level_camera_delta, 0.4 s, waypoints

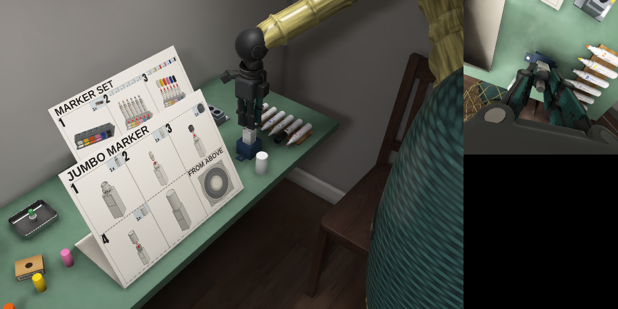R 49 807 1079, 0 100 0, 55 0 84, 23. Camera 933, 0 66 75, 100 0 0

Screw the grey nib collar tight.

R500500500500564500477
